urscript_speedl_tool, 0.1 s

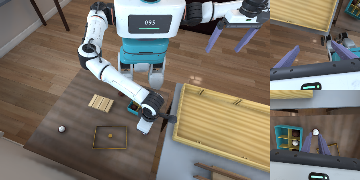R 69 673 221, 0 100 1, -48 1 -88, 24. L 413 426 512, 0 100 0, -100 0 -4, 128. Base. Camera 735, 2 84 55, 100 -2 0

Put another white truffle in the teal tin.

speedl(in_tool([0.004, 0.002, 0.008, 0.00, 0.00, 0.00]), a=5) # right
rq_move(206) # right
speedl(in_tool([0.000, 0.000, 0.000, 0.00, 0.00, 0.00]), a=5) # left
rq_move(0) # left
set_base([0.000, 0.000, 0.00])
